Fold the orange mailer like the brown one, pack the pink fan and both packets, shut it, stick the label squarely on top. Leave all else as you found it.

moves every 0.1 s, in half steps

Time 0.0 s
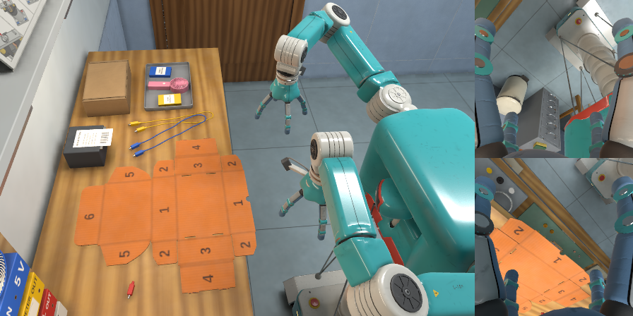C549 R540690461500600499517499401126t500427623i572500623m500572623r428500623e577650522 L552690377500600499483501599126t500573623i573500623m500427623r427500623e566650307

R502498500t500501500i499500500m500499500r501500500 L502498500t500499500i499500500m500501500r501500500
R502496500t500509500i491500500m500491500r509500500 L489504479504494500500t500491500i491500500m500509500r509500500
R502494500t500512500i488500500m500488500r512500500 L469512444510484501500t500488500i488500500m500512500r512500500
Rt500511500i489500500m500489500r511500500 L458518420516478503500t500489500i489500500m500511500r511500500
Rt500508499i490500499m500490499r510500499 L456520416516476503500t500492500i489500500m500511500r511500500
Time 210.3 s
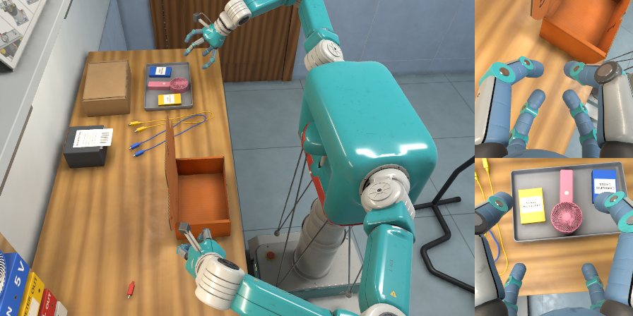C549 R471695542433574496549548573099t500443623i556500623m500556623r444500623e566655585 L485696351476569568523436573031t500522623i523500623m500478623r477500623e567673299

L466498494505528522500
L466498502505526522500
L464498506505526522500
L454498510505528522500
L447498513505526520500
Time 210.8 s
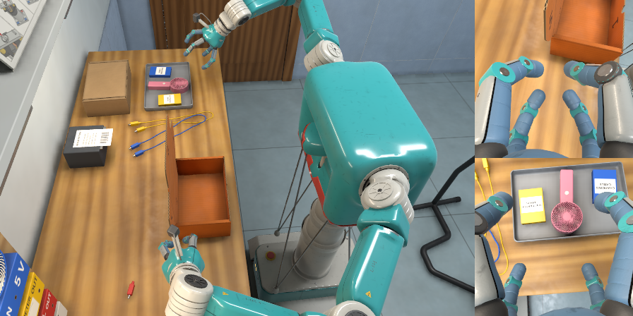C549 R471695542433574496549548573099t500443623i556500623m500556623r444500623e566655585 L475696352482561577553440560031t500522623i523500623m500478623r477500623e555680305

L464498510503514514500
L490498505500504506500
hold
hold
hold
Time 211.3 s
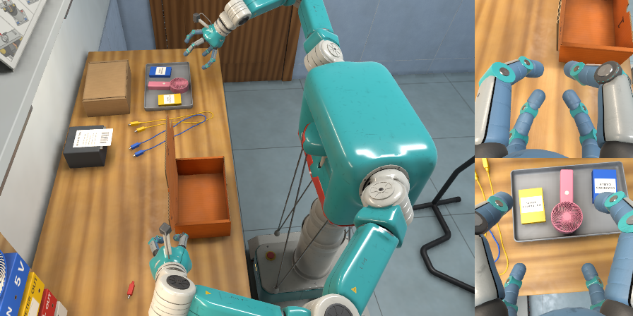C549 R471695542433574496549548573099t500443623i556500623m500556623r444500623e566655585 L470696353484559579561443555031t500522623i523500623m500478623r477500623e549682308

hold
R502496500
R500496500
hold
hold
hold
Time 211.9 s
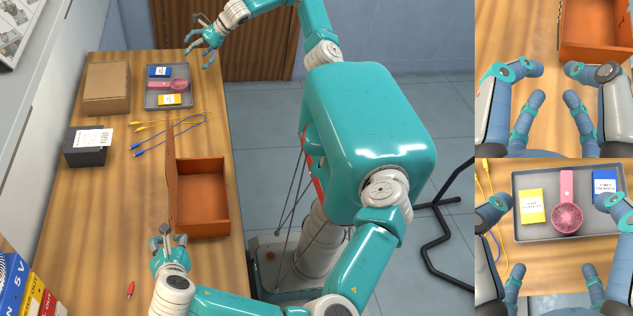C549 R471695542433574496549548573099t500443623i556500623m500556623r444500623e565655585 L470696353483559579561443555031t500522623i523500623m500478623r477500623e549682308

R473508521502500496500
R444522543502500492500
R433528552501500490500
R435526551501502490500
R437524551501502490500e443480477
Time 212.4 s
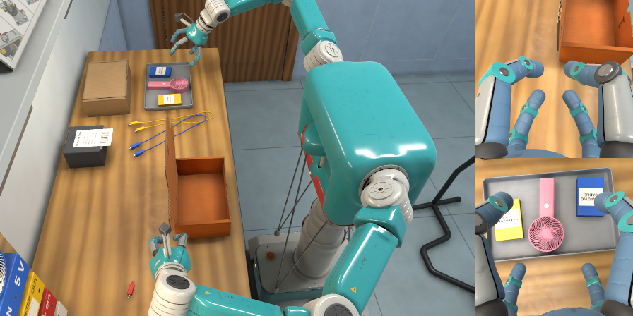C549 R455702554440580497554543573099t500443623i556500623m500556623r444500623e555652582 L470696353483559579561443555031t500522623i523500623m500478623r477500623e549682308

R437524551501502490500e441480473
R435522551501502490500e438486471
R435526551501502490500
R435524551501502490500
R440522547500502492500
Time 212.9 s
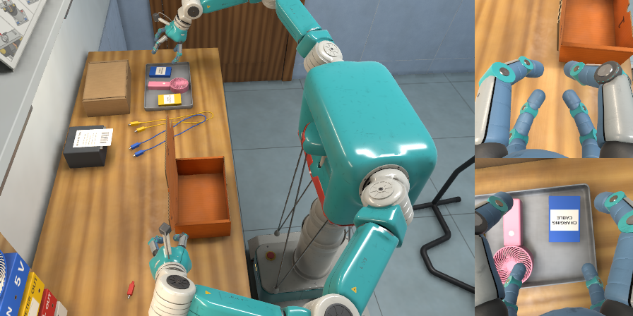C549 R437710568449586498559536572099t500443623i556500623m500556623r444500623e537650574 L470696353483559579561443555031t500522623i523500623m500478623r477500623e549682308

R463512528500500496500
R491502511
hold
hold
hold
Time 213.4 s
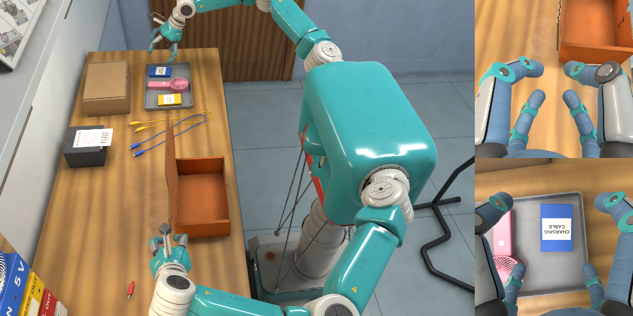C549 R434711570450586498559536572099t500443623i556500623m500556623r444500623e532652571 L470696353483559579561443555031t500522623i523500623m500478623r477500623e549682308

hold
R502496502
hold
R502498502
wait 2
R484528501t500501500i499500500m500499500r501500500
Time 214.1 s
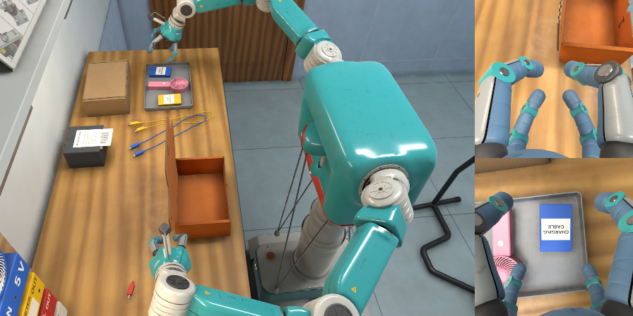C549 R434711570450586498559536572099t500443623i556500623m500556623r444500623e532652571 L470696353483559579561443555031t500522623i523500623m500478623r477500623e549682308

R468560500
R468578498502500500500
R480576499
R494558500
R500538500500498502500
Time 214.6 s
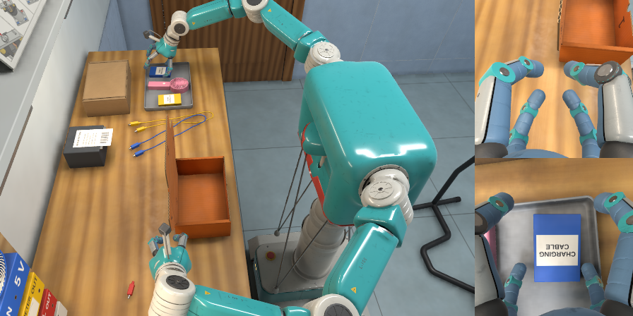C549 R428730570450587499559535572098t500444623i556500623m500556623r444500623e523661567 L470696353483559579561443555031t500522623i523500623m500478623r477500623e549682308

R502518500
R502504502500500500500
Rt500508500i492500500m500492500r507500500
Rt500511500i488500500m500488500r511500500
R502502502t500510500i489500500m500488500r511500500
